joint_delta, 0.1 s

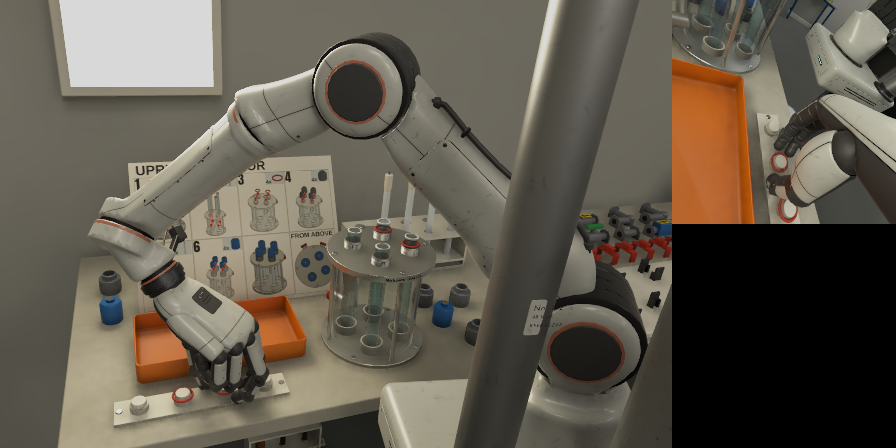R joints -63 43 89 -34 102 145, 300 410 27, 0 0 -100, -39 -92 0, 39, tips 21 36 177, 34 96 178, 9 97 178, -14 57 93, -30 56 84. Torso joints 494. Base. Camera -405 374 642, 89 -16 -42, -15 -99 7

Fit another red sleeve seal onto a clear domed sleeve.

R500501499500501500491t500505500i500495500m500495500r500500500l500500499 B500500500
